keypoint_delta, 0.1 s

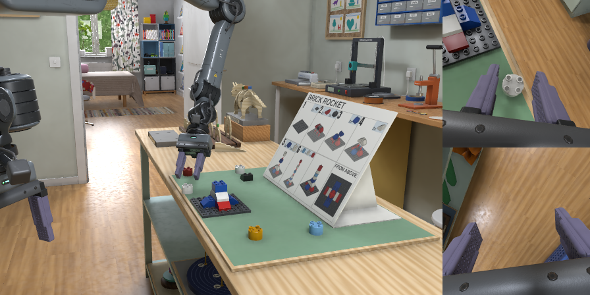R -305 302 614, 12 99 2, -54 8 -84, 94. L -95 371 1224, -18 69 -70, -97 0 25, 44. Base. Camera 1235, 0 23 97, 100 0 0

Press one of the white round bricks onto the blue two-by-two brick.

R500500500 L499520496500500500500500500 B500500500
